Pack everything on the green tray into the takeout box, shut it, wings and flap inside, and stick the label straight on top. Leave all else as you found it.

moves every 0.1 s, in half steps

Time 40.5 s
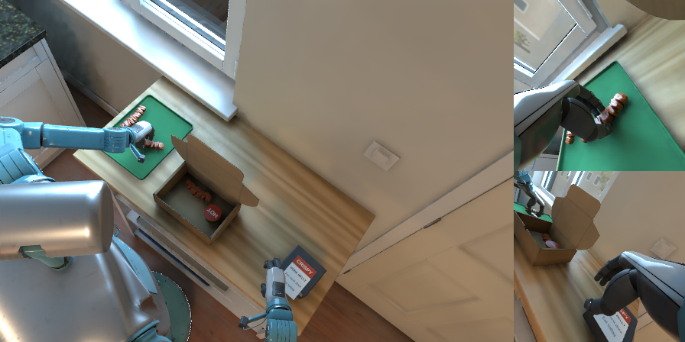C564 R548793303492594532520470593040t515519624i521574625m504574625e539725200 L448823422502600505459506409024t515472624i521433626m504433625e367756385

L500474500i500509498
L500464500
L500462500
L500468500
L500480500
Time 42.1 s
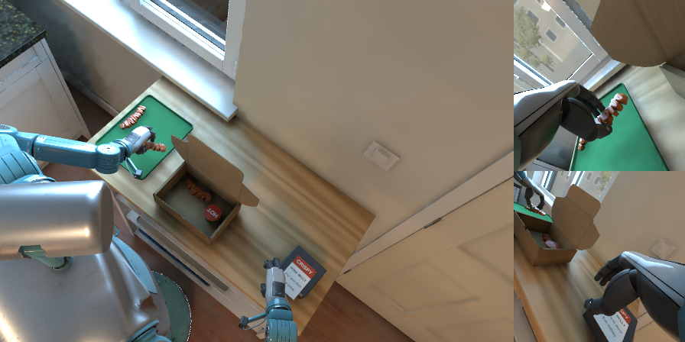C564 R548793303492594532520470593040t515519624i521574625m504574625e539725200 L453809411514595529459532415024t515473624i522434626m504434625e364759379

L558470416519504491500e543564452
L567470422511504495500e559560461
L575472428504504498500m500503499e573556466
L578476430497506500500e580552466
L578482430493508503500e585544466
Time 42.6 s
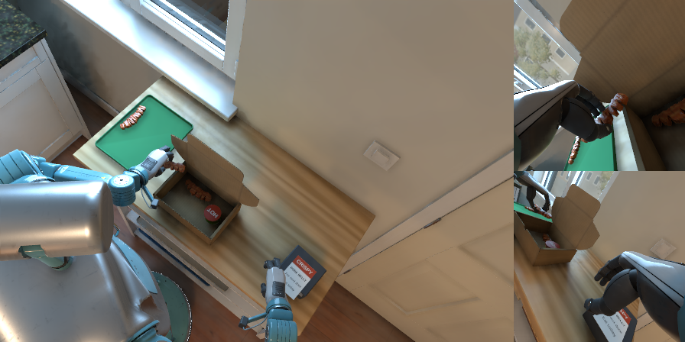C564 R548793303492594532520470593040t515519624i521574625m504574625e539725200 L471801390519591537458541419024t515473624i522434626m504434625e380775368

L576490429491510503500e585536466
L573504427485512504500e577528466
L562522429478512507500e566520468
L539548444475512512500
L515566464473514518500
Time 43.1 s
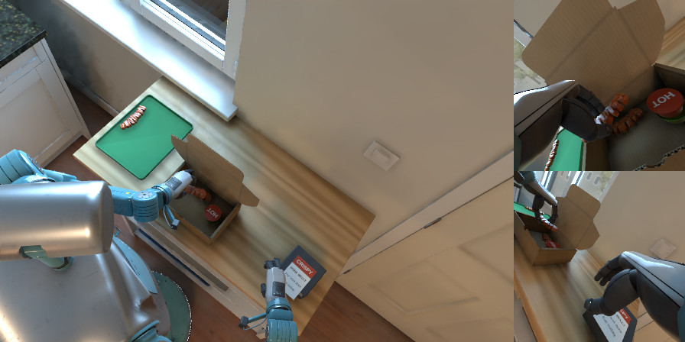C564 R548793303492594532520470593040t515519624i521574625m504574625e539725200 L488805372516597521448526419024t515473624i522434626m504434625e398782360

L500568483476512520500
L495558494481508516500
L496552499489504509500
L497546500495502504500
L499532502
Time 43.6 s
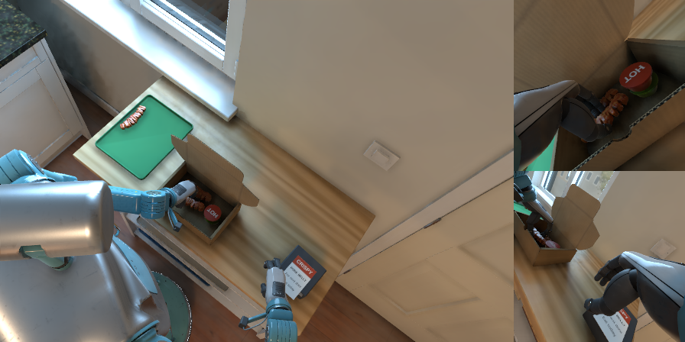C564 R548793303492594532520470593040t515519624i521574625m504574625e539725200 L487821369504600506440507420024t515473624i522434626m504434625e398782359

L500520500
L500510500
Lt503490498
hold
hold
